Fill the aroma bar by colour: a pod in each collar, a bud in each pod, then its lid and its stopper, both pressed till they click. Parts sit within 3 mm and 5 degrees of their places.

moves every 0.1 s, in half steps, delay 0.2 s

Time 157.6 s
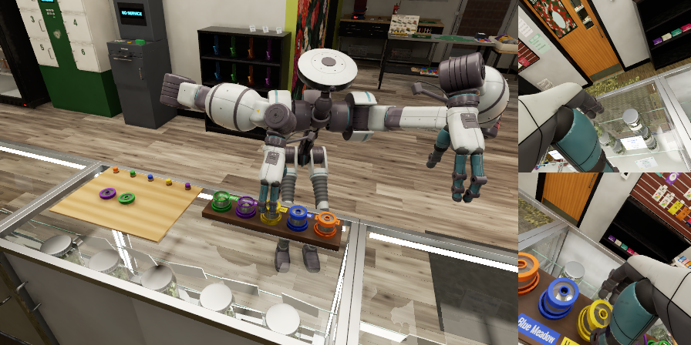C533 R513646437500600498468497405057t521517653i534594655m508595655e426594532 L617604412500600500499500600119t521514652i530370654m506370654e693605504

R404492522t500495500
R389502525t500499500e439558573
R385504525m500501500e443562574
R384506527e447566576
R386506528e454566575
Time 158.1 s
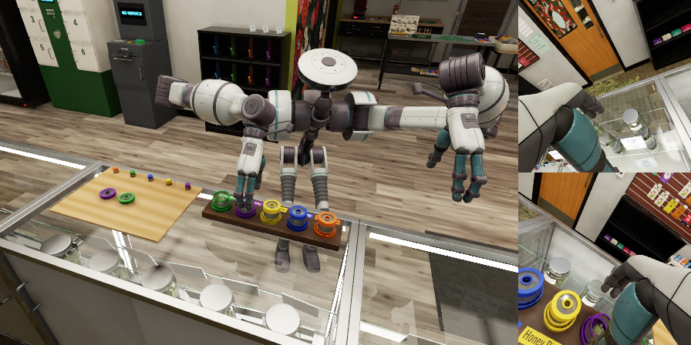C533 R494641442500600497468497405083t521506653i534609655m509609655e415601545 L617604412500600500499500600119t521514652i530370654m506370654e693605504

R386508528
R385508525
R385508525
R384510527
R386510528
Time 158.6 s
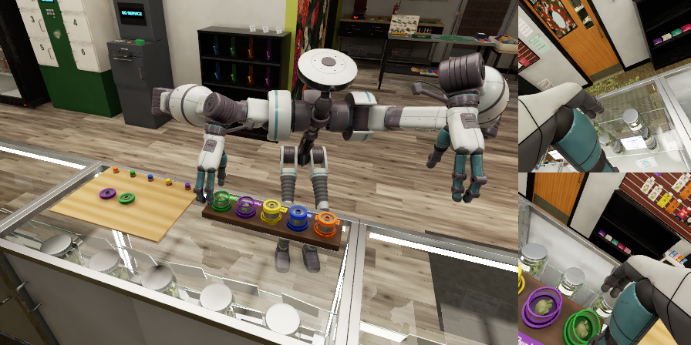C533 R464643448500600497468497405082t521507653i534609655m509609655e403617564 L617604412500600500499500600119t521514652i530370654m506370654e693605504

R384512527
R385512525
R385514525
R386512526
R384514527
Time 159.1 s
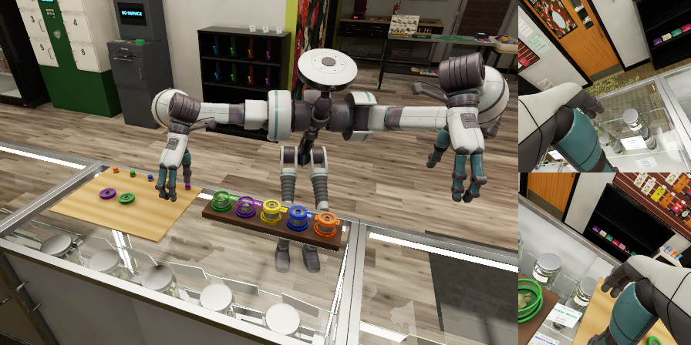C533 R437645454500600497468497405082t521507653i534609655m509609655e398634580 L617604412500600500499500600119t521514652i530370654m506370654e693605504

R384512527
R384514527e498534535
R385512525
R385514525
R386512526
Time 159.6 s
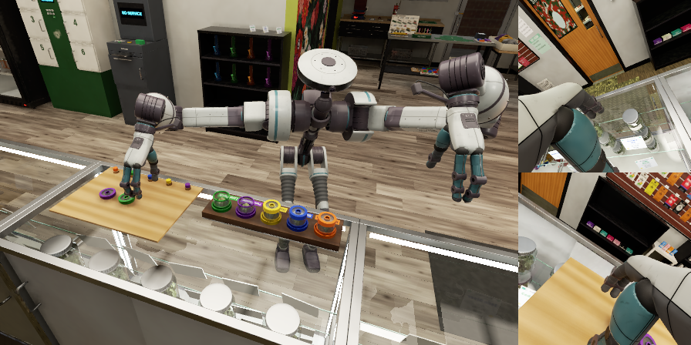C533 R405649461500600497468497405082t521507653i534609655m509609655e397646590 L617604412500600500499500600119t521514652i530370654m506370654e693605504

R389512525
R402510523
R420508518
R439506514
R457504510
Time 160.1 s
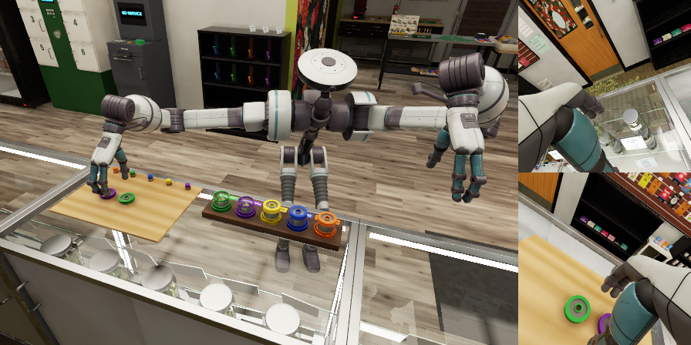C533 R379652467500600497468497405082t521507653i534609655m509609655e398651594 L617605412500600500499500600119t521514652i530370654m506370654e693605504

R478502505
hold
R500500500
hold
hold
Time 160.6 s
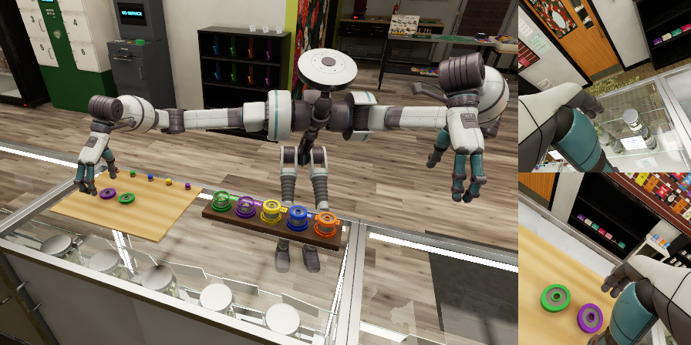C533 R367653469499600497468497405082t521507653i534609655m509609655e398651594 L617604412500600500499500600119t521514652i530370654m506370654e693605504

R505510498t500504500i500497500m500497500
R511520496t500506500i500496500m500495500
R511532496i500496500
R508534497t500505500i500495500m500495500
R503532499t500504500i500495500m500495500
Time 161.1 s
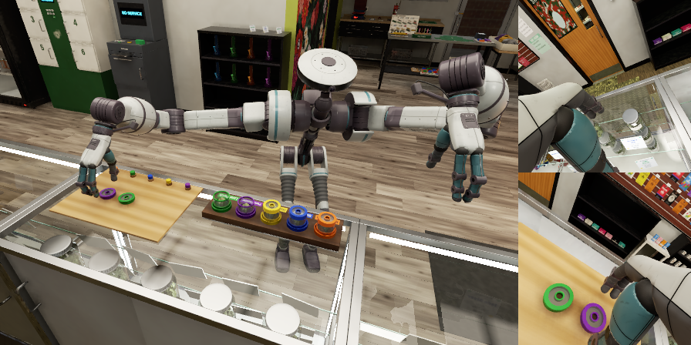C533 R368655469499600497468497405075t521511653i534606655m509606655e398652595 L617604412500600500499500600119t521514652i530370654m506370654e693605504

R502524501t500504500i500495500m500495500
R500518500t500504500i500495500m500495500
R500512500t500504500i500495500m500495500
R500506500t500504500i500495500m500495500
Rt500504500i500495500m500495500
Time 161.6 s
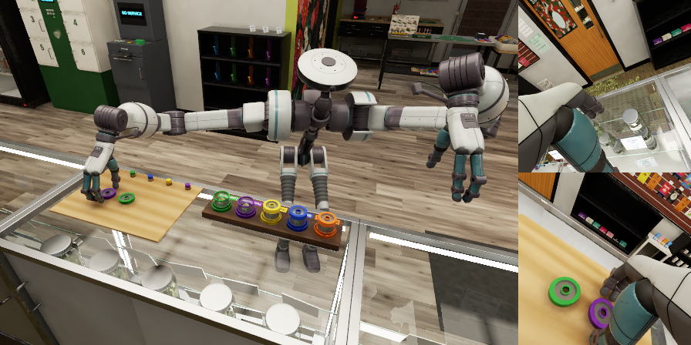C533 R369662469499600497468497405062t522517653i534599655m509599655e398655597 L617604412500600500499500600119t521514652i530370654m506370654e693605504

Rt500504500i500495500m500495500
Rt500504500i500495500m500495500
Rt500504500i500494500m500495500
Rt500504500i500494500m500494500
Rt500499500i500498500m500499500
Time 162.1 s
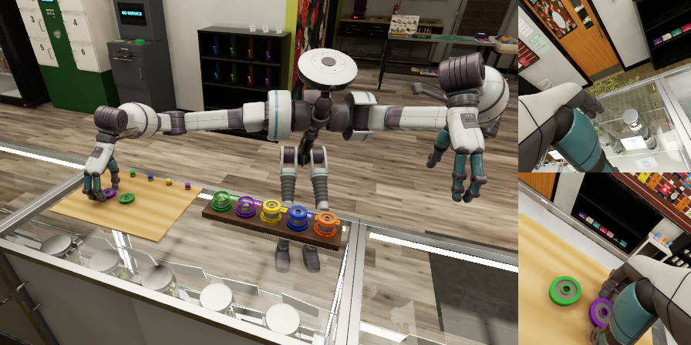C533 R369662469499600497468497405051t521520653i534592655m509591655e398655597 L617604412500600500499500600119t521514652i530370654m506370654e693605504

Rt501510499i500496499m500496498
R500496500t501520497i499492498m500492497
R503488499t502529494i499488497m500488496
R513474497t502527494
R528466494t502527494i498486497m499487496
R553466488
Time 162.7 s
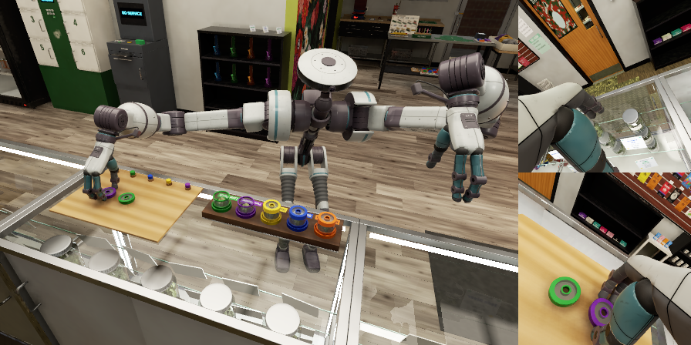C533 R369662469499600497468497405047t521522653i534589655m509589654e398655597 L617605412500600500499500600119t521514652i530370654m506370654e693605504

R575472484e497478492
R597478479
R610482477
R614482476
R617484476
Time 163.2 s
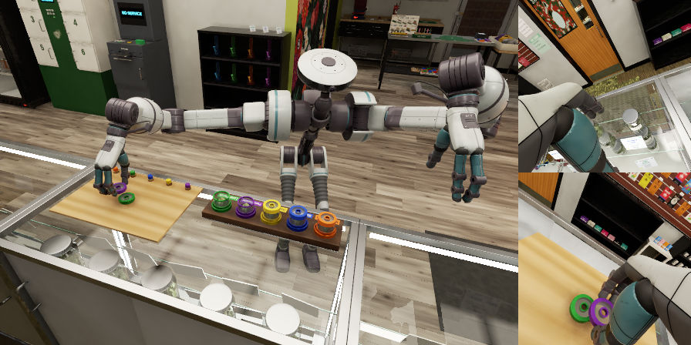C533 R384654466499600497468497405046t521523653i534589655m508588654e398651595 L617605412501600500499500600119t522514652i530370654m506370654e693605504

R617484476
R617484476
R615482475
R615484475
R614484476
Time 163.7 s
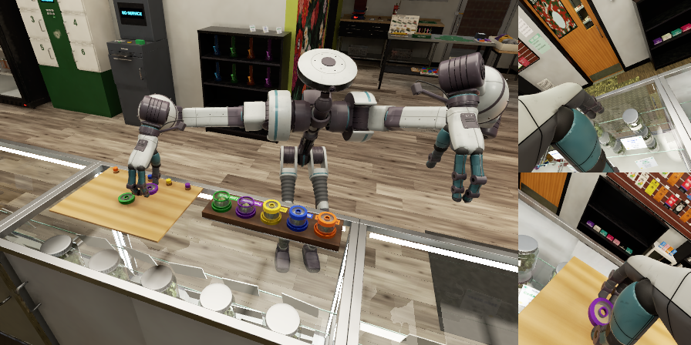C533 R413650460498600497468497405045t521523653i534589655m508588654e397644589 L617604412501600500499500600119t521514652i530370654m506370654e693605504

R616482477
R616484477
R615482475e513438442
R615484475e518438437
R615486475e522438433
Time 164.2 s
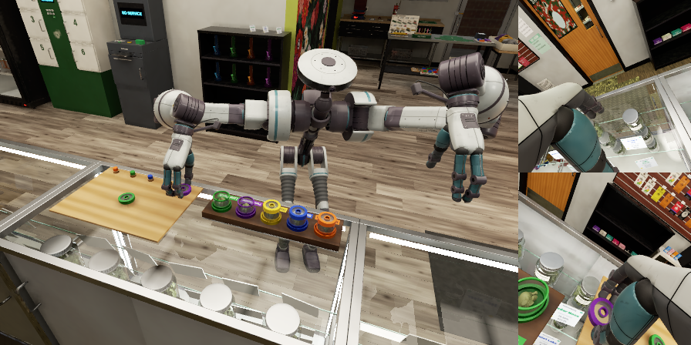C533 R443646454499600497468497405045t521523653i534589655m508588654e399630577 L617604412501600500499500600119t521514652i530370654m506370654e693605504

R617488476
R614490476
R607492477
R595492480
R578496483
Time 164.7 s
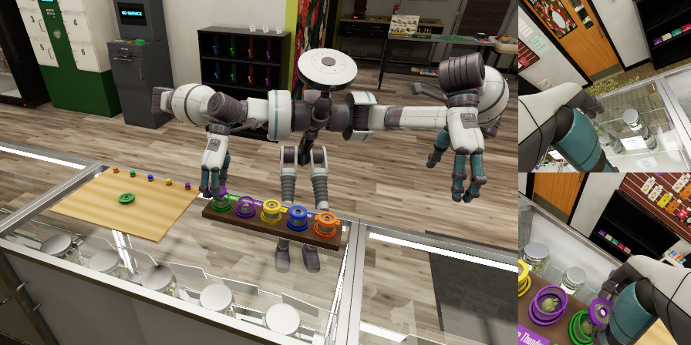C533 R470643449499600498468497405045t521523653i534589655m508588654e405613560 L617604412501600500499500600119t522514652i530370654m506370654e693605504

R562502488
R539508493
R521510495
R508508497
hold
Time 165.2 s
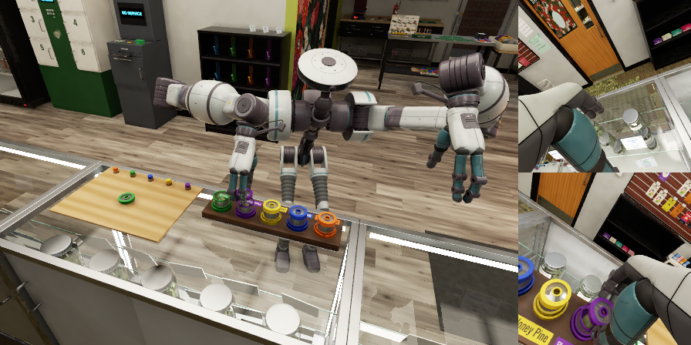C533 R491643445499600498468497405045t521523653i534589655m508588654e413602548 L617605412500600500499500600119t521514652i530370654m506370654e693605504

hold
hold
R497508501e496514498
R497516501e496514500
R497518501
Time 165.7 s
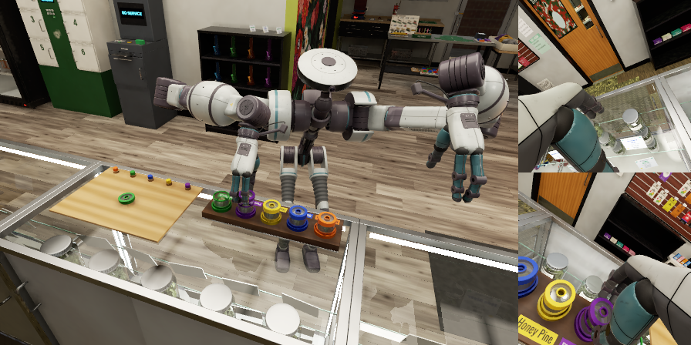C533 R492644444499600497468497405045t521523653i534589655m508588654e413602547 L617604412500600500499500600119t522514652i530370654m506370654e693605504

R498512499
R500510500i498485497m501489497
R500512500
R500512500
R500514500
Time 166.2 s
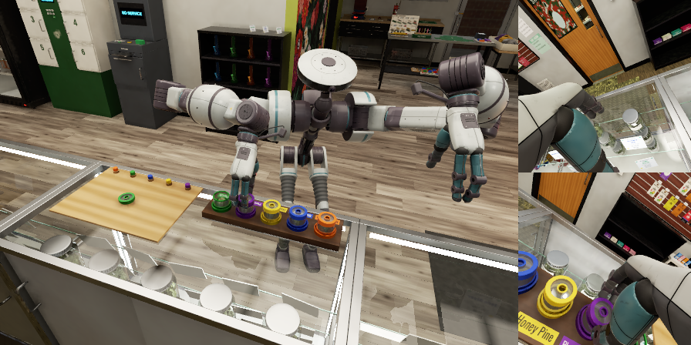C533 R492647444499600497468497405045t521523653i534589655m508588654e413604547 L617604412500600500499500600119t521514652i530370654m506370654e693605504

R500516500
R500522500
R500526500
R500528500i498486497m499487496
hold
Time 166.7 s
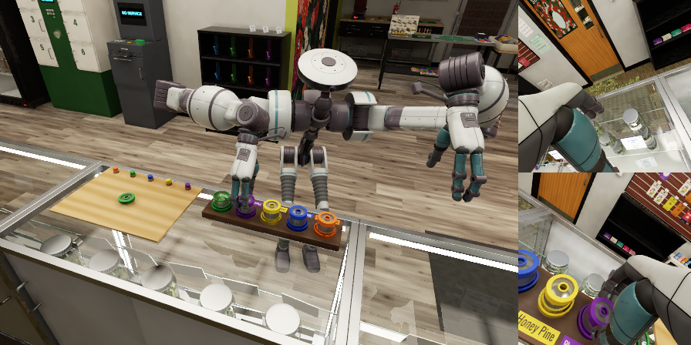C533 R492648445499600497468497405045t521523653i534589655m509588654e413604548 L617604413500600500499500600119t521514652i530370654m506370654e693605504

hold
R498516499
R498506499
R498498499
R498490499
R500490500
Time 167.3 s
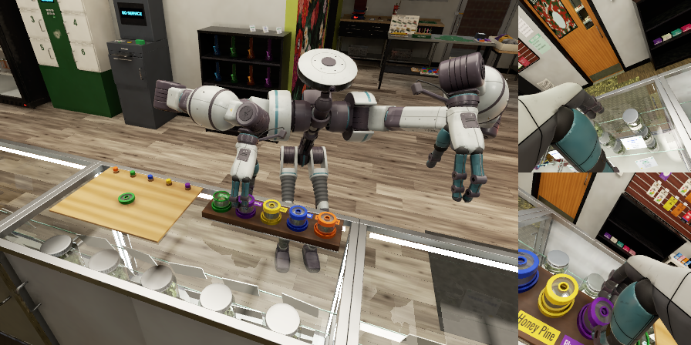C533 R492648445500600497468497405045t521523653i534589655m508588654e413604548 L617604413500600500499500600119t521514652i530370654m506370654e693605504

hold
hold
R500498500
hold
R498502499t501514498i499493499m500494498
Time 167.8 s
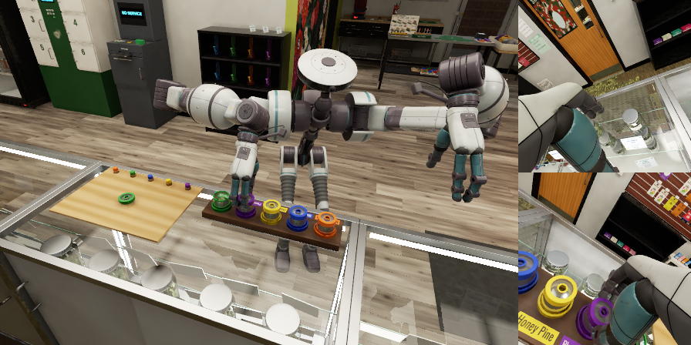C533 R492647445499600498468497405045t521523653i534589655m508588654e413604548 L617604412500600500499500600119t521514652i530370654m506370654e693605504

R498506499t499500500i500499500m500499500
R500508500t500499500i500501500m500501500
hold
Rt501500500i500501500m500501500
Ri500501500m500501500
R498494499t500496500i500505500m500505500
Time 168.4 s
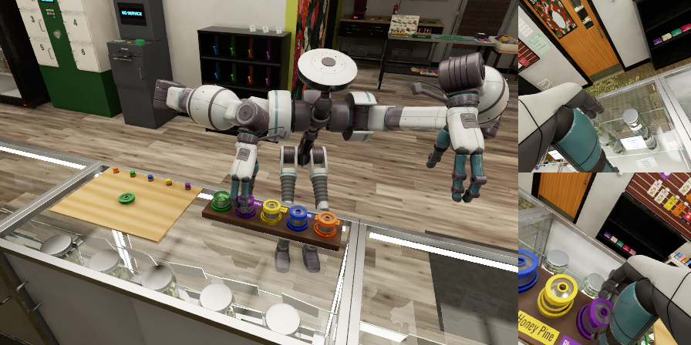C533 R492648444499600498468497405049t521521653i534591655m508589654e413604548 L617604412500600500499500600119t521514652i530370654m506370654e693605504

R498482499t500492500i499511500m501512500
R488472501t500490500i500512500m501513500
R470468505t500490500i500511500m501512500e487514518
R443474512t500491500i500509500m500509500
R417486514t500495500m500506500
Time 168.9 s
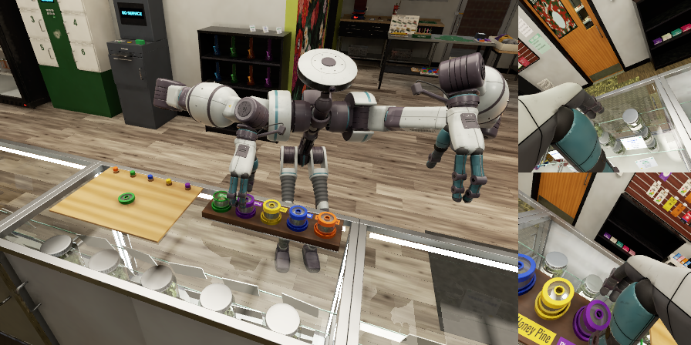C533 R490644445499600497468497405069t521512653i534602655m509602655e413603548 L617605412500600500499500600119t521514652i530370654m506370654e693605504

R399498519t500498500
R391506522
R391510522
R389512521
R389514521
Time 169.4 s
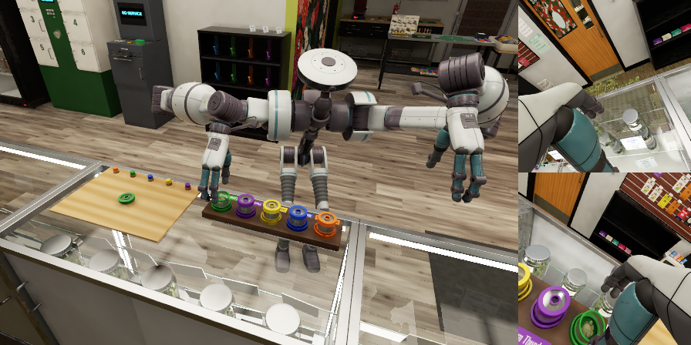C533 R468642449500600497468497405082t521506653i534609655m509609654e405614561 L617605412500600500499500600119t521514652i530370654m506370654e693605504

R389516521
R389516521
R389516521
R389516521
R390516519
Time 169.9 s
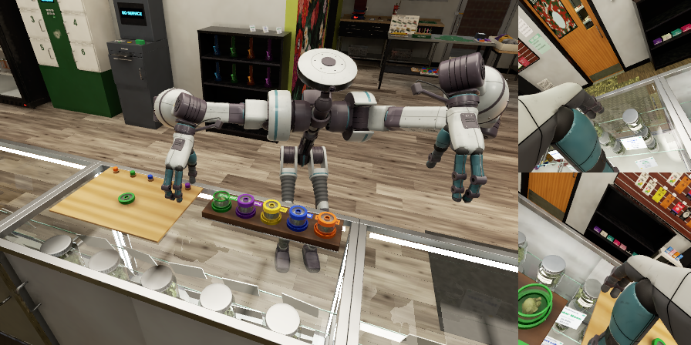C533 R439646454500600497468497405082t521506653i534609655m509609654e399629577 L617604412500600500499500600119t521514652i530370654m506370654e693605504

R389516521
R389516521
R389516521
R392516520e498524526
R399514519
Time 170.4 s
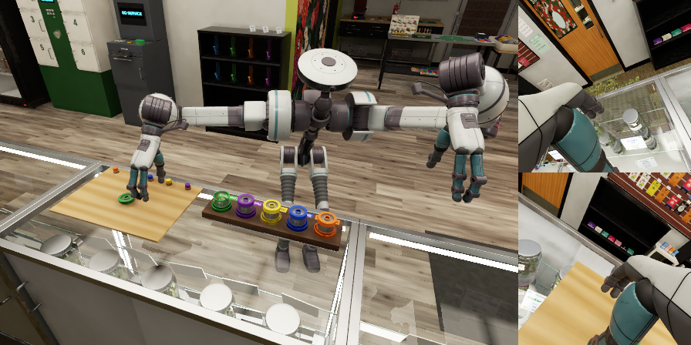C533 R411650459500600497468497405082t521506653i534609655m509609654e397643587 L617604412500600500499500600119t521514652i530370654m506370654e693605504

R413512517
R431508513
R449506508
R469506505
hold
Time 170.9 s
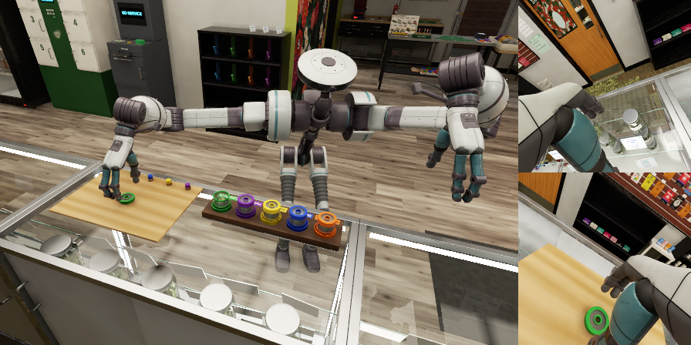C533 R390652462500600497468497405082t521506653i534609655m509609654e398648592 L617604412500600500499500600119t521514652i530370654m506370654e693605504

R497500501
hold
hold
R505510498t501503500m500498500
R511520496t501506500i500497499m500495500
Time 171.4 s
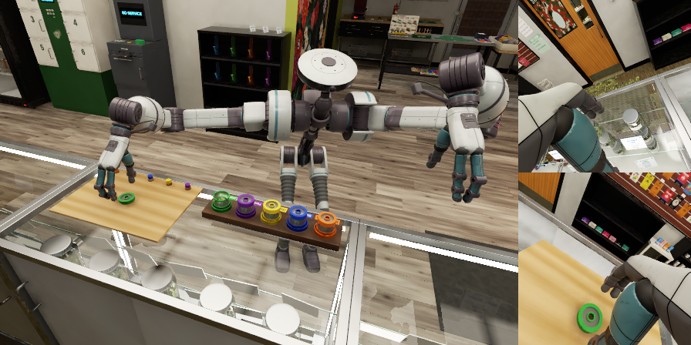C533 R386653463499600497468497405082t521506653i534609655m509609654e398649593 L617605412500600500499500600119t521514652i530370654m506370654e693605504

R511532496
R508534497t500505500i500496500m500495500
R504532500t500505500i500495500m500495500
R502526501i500494500m500495500
R500518500t500504500i500495500m500495500
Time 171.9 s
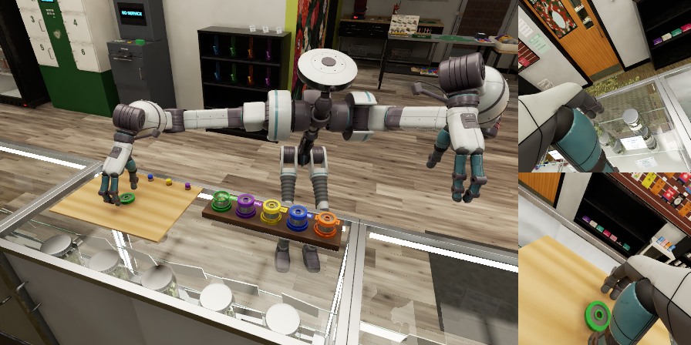C533 R388659462499600497468497405072t522512653i534605654m509603655e398650594 L617605412500600500499500600119t521514652i530370654m506370654e693605504

R500510500t500504500i500495500m500495500
R500504500i500495500m500495500
Rt500504500i500495500m500495500
Rt500504500i500495500m500495500
R501502498t500504500i500495500m500495500
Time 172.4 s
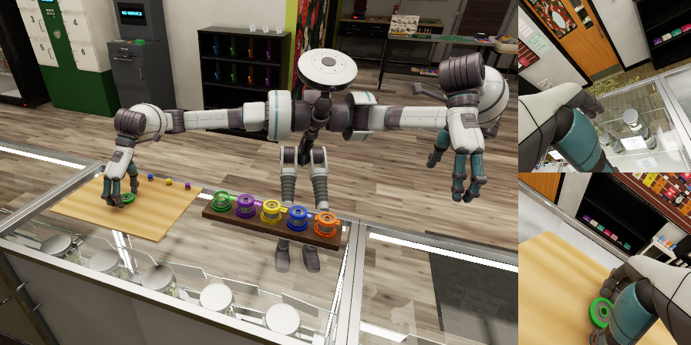C533 R388662463499600497468497405059t522517653i533597654m509595655e398652595 L617604412500600500499500600119t521514652i530370654m506370654e693605504

Rt500505500i500495500m500495500
Ri500495500m500495500
Rt500505500i500495500m501495500
Rt500501500i500495500m501500500
R498496499t501510499i500497500m500496499
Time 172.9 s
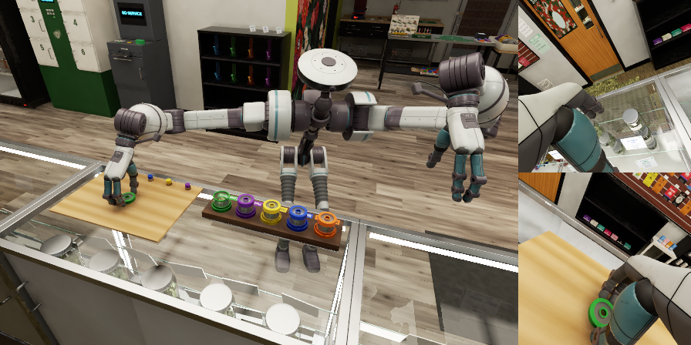C533 R388662463499600498468497405050t521520653i533590654m509589655e398652595 L617604412500600500499500600119t521514652i530370654m506370654e693605504

R500488500t502520497i499493498m499492497
R512474499t502528494i499489497m499487495
R527464495
R551464492t502527494i499486497m500486496
R572470489i498486497
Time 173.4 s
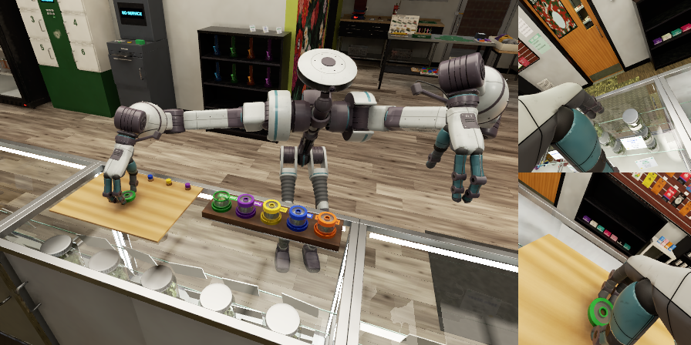C533 R389659462499600497468497405045t522523653i534589654m509587654e398651594 L617605412501600500499500600119t521514652i530370654m506370654e693605504

R591476487
R604478485
R611480484
R613480485
R611480484
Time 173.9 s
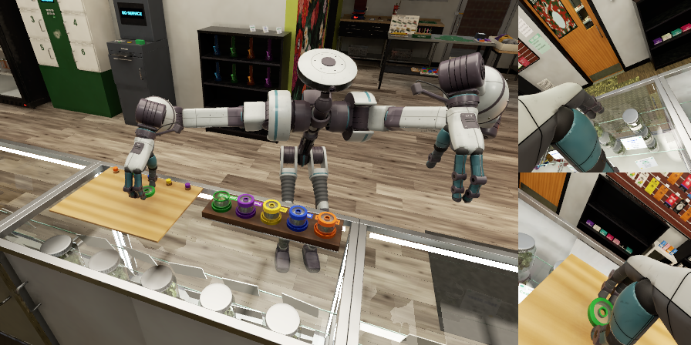C533 R410652459499600497468497405045t522523653i534589654m509587654e397646590 L617604412501600500499500600119t522514652i530370654m506370654e693605504

R611478484
R611478484
R611480484
R611480484e511444447
R611478484
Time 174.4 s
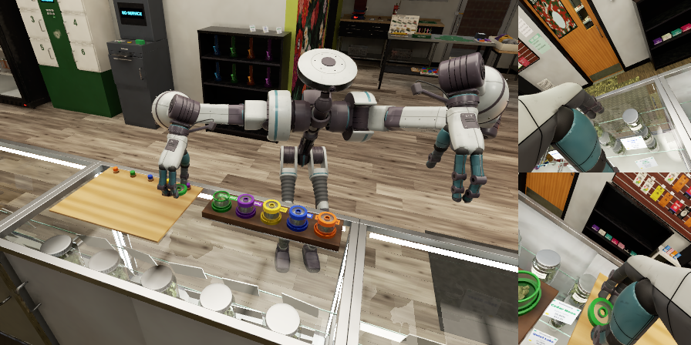C533 R439647456499600497468497405045t522523653i534589654m509587654e398635581 L617604412501600500499500600119t521514652i530370654m506370654e693605504

R604482485
R592482485
R574490490
R560496492
R538504495
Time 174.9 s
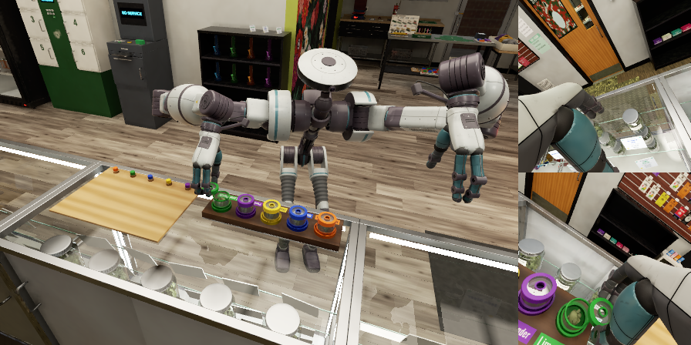C533 R465642452499600497468497405045t522523653i534589654m509587654e402620567 L617605412501600500499500600119t521514652i530370654m506370654e693605504

R521508497
R507508499
hold
hold
hold
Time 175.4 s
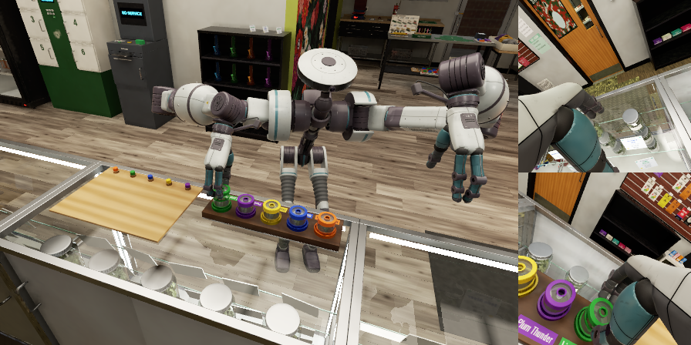C533 R472644451499600498468497405045t522523653i534589654m509587654e404615562 L617605412501600500499500600119t521514652i530370654m506370654e693605504

R497508501
R496516500
R496520500
R498514499
R500512500
R500510500
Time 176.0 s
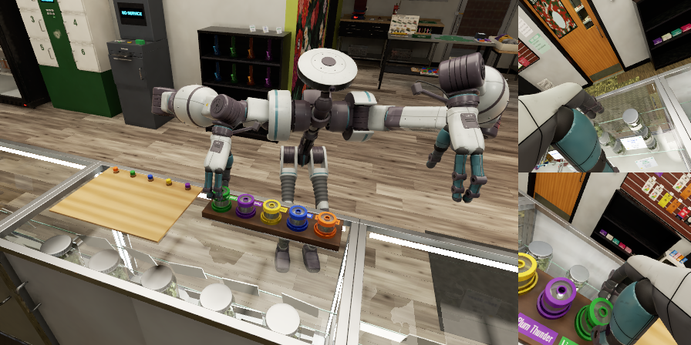C533 R471646451499600497468497405045t522523653i534589654m509587654e404616563 L617605412500600500499500600119t521514652i530370654m506370654e693605504

R500512500
R500514500
R500518500
R500522500
R498526499
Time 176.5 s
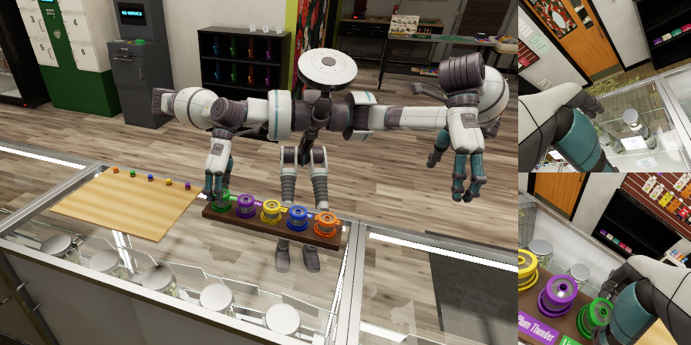C533 R472648451499600497468497405045t522523653i534589654m509587654e404617563 L617604413500600500499500600119t522514652i530370654m506370654e693605504

R498528499
hold
hold
R500514500
R500506500
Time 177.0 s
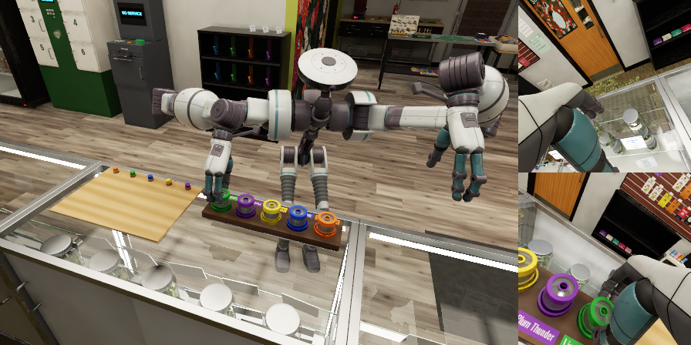C533 R471649451499600496468496405044t521523653i534589654m509587654e403617564 L617604413500600500499500600119t521514652i530370654m506370654e693605504

R499496497
R499488497
R500488500
hold
hold
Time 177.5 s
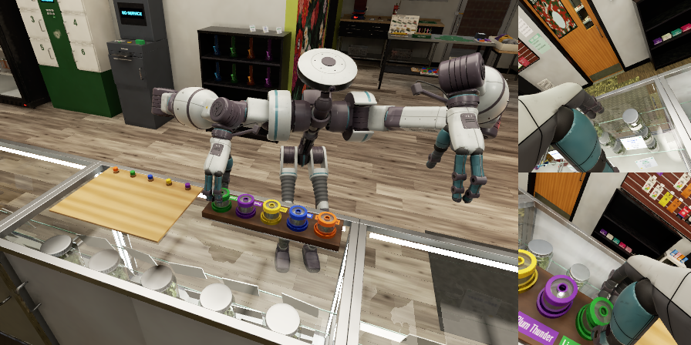C533 R471648451499600497468497405044t521523653i534589654m509587654e404616563 L617605412500600500499500600119t521514652i530370654m506370654e693605504

hold
hold
R501506498
R500510500
R500514500
R500514500
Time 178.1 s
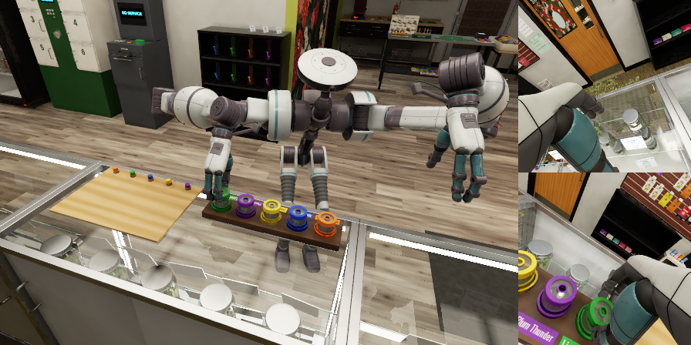C533 R471648451499600498468497405045t521523653i534589654m509587654e404616563 L617604412500600500499500600119t521514652i530370654m506370654e693605504

R500516500
R500522500
R498528499
R498532499e499514497
Re499514497
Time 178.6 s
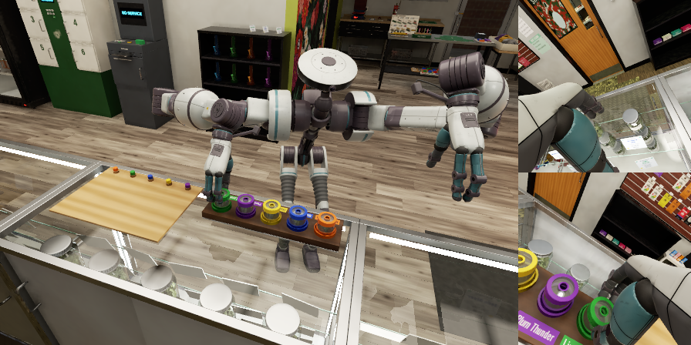C533 R471649451499600496468496405044t521523653i534589654m509586654e404617564 L617604413500600500499500600119t521514652i530370654m506370654e693605504

hold
R501516498
R500504500
R500492500
R500484500
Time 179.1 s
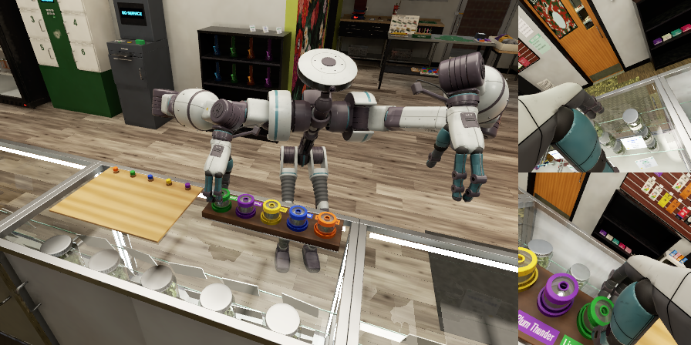C533 R471649451499600497468496405044t521523653i534588654m509586654e403618563 L617604413500600500499500600119t521514652i530370654m506370654e693605504

R500484500
R500492500
hold
hold
hold
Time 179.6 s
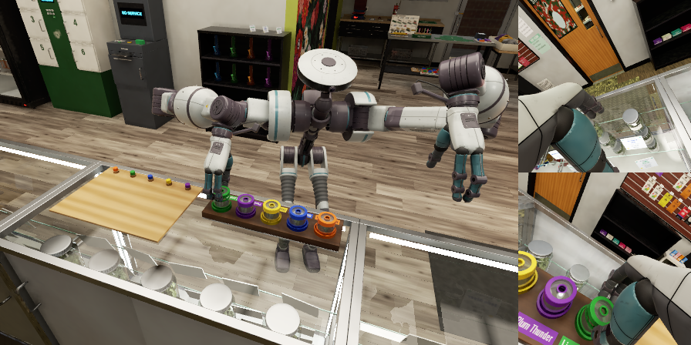C533 R471647451499600497468497405044t521523653i534589654m509586654e404616563 L617604413500600500499500600119t521514652i530370654m506370654e693605504

hold
R502502501
R502506501
R500510500
R500510500
R500506500
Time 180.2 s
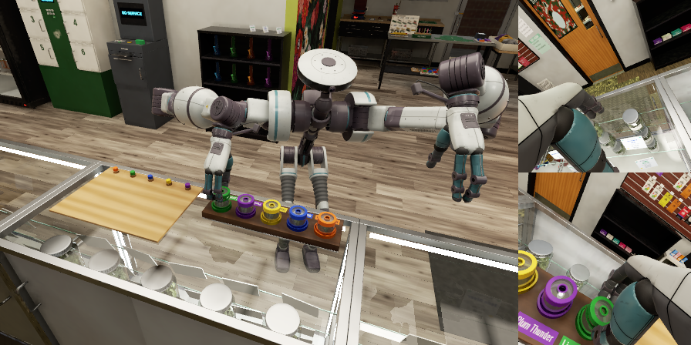C533 R472647451499600497468497405044t521523653i534589654m509586654e404616563 L617604412500600500499500600119t521514652i530370654m506370654e693605504

hold
hold
Rt501520496i499490498m500491497
Rt500507499i500497499m500497499
Rt500499500i500501500m500501500
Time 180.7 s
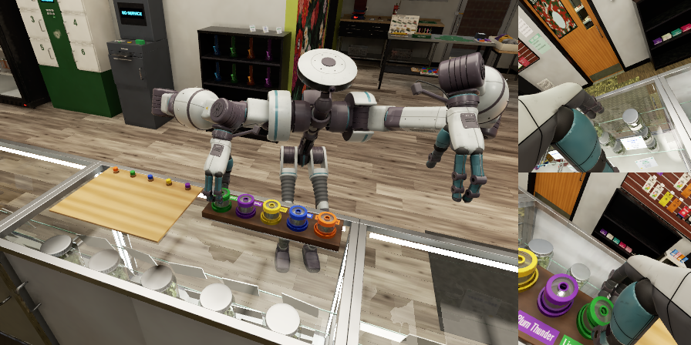C533 R471649451499600497468497405044t521523653i534589654m509586654e404617563 L617604412500600500499500600119t521514652i530370654m506370654e693605504

hold
Ri499501500
Rt501500500m500501500
Rt500498500i500503500m500503500
Rt500494500i500507500m500509500
